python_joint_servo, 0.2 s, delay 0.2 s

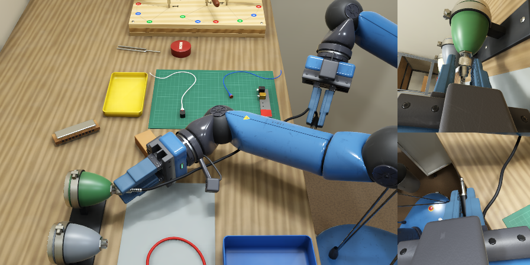R joints 17 -25 139 51 -101 -67, 327 -115 81, 30 70 -64, 92 -40 0, 11. L joints -34 33 48 -86 -70 16, 701 43 73, 80 58 -13, -1 -20 -98, 27. Torso joints 609. Base. Camera 593 554 709, -3 -71 -70, -100 4 0
right.servo_j([0.304, -0.430, 2.426, 0.887, -1.763, -1.178])
right.gripper.move(0.011)
left.servo_j([-0.601, 0.571, 0.842, -1.493, -1.214, 0.274])
left.gripper.move(0.027)
torso.move(0.609)
base.move(0.000, 0.000, 0.000)

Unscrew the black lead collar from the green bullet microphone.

right.servo_j([0.305, -0.431, 2.427, 0.887, -1.764, -1.177])
right.gripper.move(0.000)
left.servo_j([-0.601, 0.574, 0.834, -1.495, -1.214, 0.280])
left.gripper.move(0.008)
